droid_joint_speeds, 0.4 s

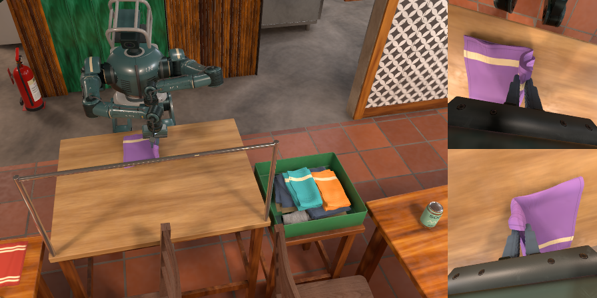R joints 96 1 -87 67 99 -103 -113, 470 35 882, -13 -9 -99, 0 -100 9, 11. L joints 110 27 -97 125 98 -79 98, 336 38 882, 13 -7 -99, 0 100 -7, 10. Torso joints 255. Base. Camera 1945 27 2242, -70 16 -69, 21 98 1

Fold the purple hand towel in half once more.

[0.00, -0.01, 0.00, -0.01, 0.00, 0.00, 0.00, 0.94, 0.00, 0.01, 0.00, 0.01, 0.00, 0.00, 0.00, 0.95, 0.000, -0.002, -0.112, 0.000]
